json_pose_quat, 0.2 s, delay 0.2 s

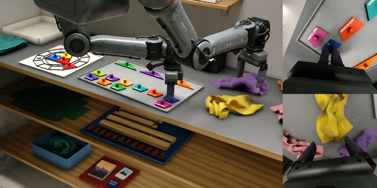R 607 -236 124, 0 0 -100, 15 99 0, 94. L 403 -8 26, 0 0 -100, 73 69 0, 14. Base. Camera -629 -980 768, 59 66 -46, 75 -66 2
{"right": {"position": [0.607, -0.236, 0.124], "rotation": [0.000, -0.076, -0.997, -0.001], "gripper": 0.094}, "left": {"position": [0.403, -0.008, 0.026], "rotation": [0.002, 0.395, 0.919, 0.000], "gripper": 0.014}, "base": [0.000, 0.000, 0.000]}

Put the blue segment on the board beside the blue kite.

{"left": {"position": [0.402, -0.008, 0.030], "rotation": [0.001, 0.393, 0.920, 0.000], "gripper": 0.000}}
